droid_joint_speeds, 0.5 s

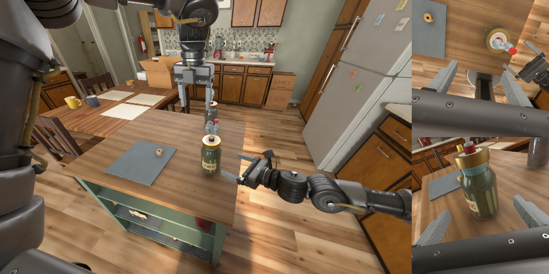R joints 79 37 -105 120 6 -22 76, 525 12 111, 44 86 -25, 89 -46 0, 110. L joints 144 7 -133 78 -72 59 -34, 546 164 341, 0 0 -100, -5 -100 0, 76. Torso joints 619. Base. Camera 134 22 530, 77 20 -60, 25 -97 0

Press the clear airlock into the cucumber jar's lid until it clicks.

done
